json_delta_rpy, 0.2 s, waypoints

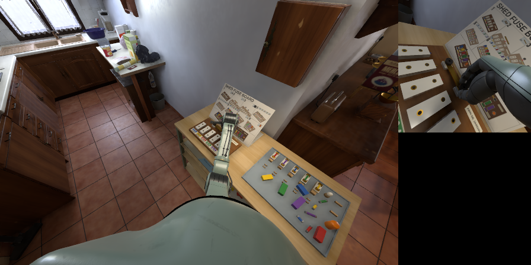R 771 56 884, 0 0 -100, 100 4 0, 16, tips 19 40 148, 31 75 149, 7 75 149, -14 51 68. Base. Camera 104 25 1614, 62 21 -76, 32 -95 0

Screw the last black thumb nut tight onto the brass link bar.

{"arm": {"position": {"x": 0.5, "y": -1.4, "z": -1.6}, "rotation": {"roll": -0.1, "pitch": 0.3, "yaw": 0.0}, "grip": 0.01, "thumb": {"thumb_x": 1.0, "thumb_y": 15.6, "thumb_z": -4.9}, "index": {"index_x": -1.6, "index_y": -8.2, "index_z": -2.5}, "middle": {"middle_x": 0.5, "middle_y": -7.5, "middle_z": -3.0}, "ring": {"ring_x": 0.0, "ring_y": -0.7, "ring_z": 0.4}}, "base": {"forward": -0.1, "left": 0.0, "turn_left": 0.0}}
